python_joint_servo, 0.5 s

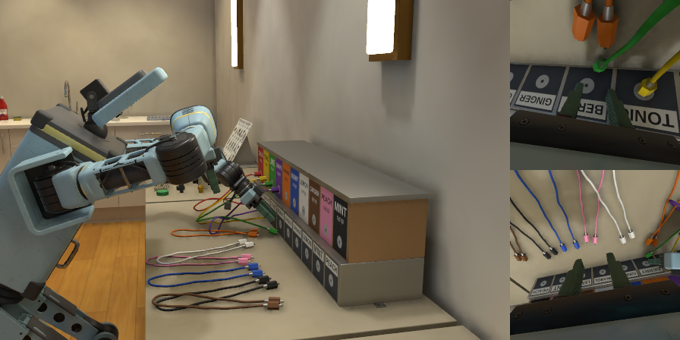R joints 139 30 -81 112 -86 98 -98, 481 -95 231, 27 1 -96, -1 100 1, 38. L joints 124 34 -101 91 54 -46 55, 702 127 68, 67 -25 -70, 34 94 -1, 38. Torso joints 307. Base. Camera 308 -1543 557, 19 96 -19, 98 -20 -1
right.servo_j([2.434, 0.526, -1.416, 1.959, -1.502, 1.707, -1.712])
right.gripper.move(0.038)
left.servo_j([2.157, 0.594, -1.770, 1.585, 0.937, -0.797, 0.963])
left.gripper.move(0.038)
torso.move(0.307)
base.move(0.000, 0.000, 0.000)

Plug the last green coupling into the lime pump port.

right.servo_j([2.433, 0.526, -1.418, 1.959, -1.502, 1.706, -1.711])
left.servo_j([2.126, 0.600, -1.770, 1.586, 0.887, -0.772, 0.981])
